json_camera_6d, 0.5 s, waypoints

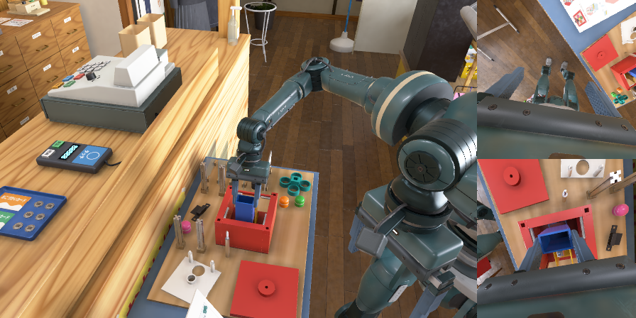R 20 118 1017, -6 92 39, -97 -14 17, 49. L 202 161 496, -1 79 61, -42 -55 72, 110. Base. Camera 876, 1 -79 -61
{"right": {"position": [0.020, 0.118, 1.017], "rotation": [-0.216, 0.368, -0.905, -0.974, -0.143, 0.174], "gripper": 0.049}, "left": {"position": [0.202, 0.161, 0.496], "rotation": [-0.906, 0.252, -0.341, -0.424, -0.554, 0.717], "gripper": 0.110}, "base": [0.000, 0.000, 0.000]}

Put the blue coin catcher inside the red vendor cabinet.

{"right": {"position": [0.019, 0.160, 1.049], "rotation": [-0.216, 0.369, -0.904, -0.974, -0.144, 0.174], "gripper": 0.039}, "left": {"position": [0.202, 0.161, 0.496], "rotation": [-0.905, 0.252, -0.341, -0.424, -0.554, 0.716], "gripper": 0.110}, "base": [0.000, 0.000, 0.000]}
